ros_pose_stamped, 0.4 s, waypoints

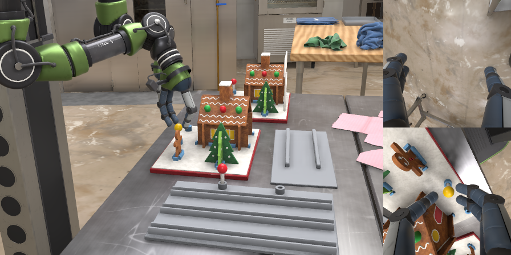R 353 -19 959, 1 3 -100, -87 50 0, 30, tips 0 -24 145, 12 23 147, -12 23 147. L 134 597 859, 6 38 -92, -14 -91 -39, 126, tips 0 75 145, 12 -74 147, -12 -74 147. Base. Camera 653 -1046 1334, -24 91 -35, 97 24 -3
right_pose: {position: {x: 0.3525, y: -0.0194, z: 0.9587}, orientation: {x: -0.500, y: 0.866, z: 0.010, w: 0.014}}
right_gripper: {position: 0.0295}
right_thumb: {thumb_x: 0.0000, thumb_y: -0.0240, thumb_z: 0.1454}
right_index: {index_x: 0.0115, index_y: 0.0227, index_z: 0.1471}
right_middle: {middle_x: -0.0115, middle_y: 0.0226, middle_z: 0.1469}
left_pose: {position: {x: 0.1338, y: 0.5970, z: 0.8591}, orientation: {x: -0.977, y: 0.075, z: -0.014, w: 0.197}}
left_gripper: {position: 0.1261}
left_thumb: {thumb_x: 0.0000, thumb_y: 0.0752, thumb_z: 0.1454}
left_index: {index_x: 0.0115, index_y: -0.0741, index_z: 0.1465}
left_middle: {middle_x: -0.0115, middle_y: -0.0741, middle_z: 0.1465}
base: {forward: 0.0000, left: 0.0000, turn_left: 0.000}

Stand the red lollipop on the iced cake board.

right_pose: {position: {x: 0.4358, y: -0.1328, z: 0.9853}, orientation: {x: -0.500, y: 0.866, z: 0.005, w: 0.007}}
right_gripper: {position: 0.0371}
right_thumb: {thumb_x: 0.0000, thumb_y: -0.0280, thumb_z: 0.1456}
right_index: {index_x: 0.0115, index_y: 0.0267, index_z: 0.1471}
right_middle: {middle_x: -0.0115, middle_y: 0.0266, middle_z: 0.1469}
left_pose: {position: {x: 0.1339, y: 0.5970, z: 0.8590}, orientation: {x: -0.977, y: 0.075, z: -0.014, w: 0.197}}
base: {forward: 0.0001, left: 0.0001, turn_left: 0.000}
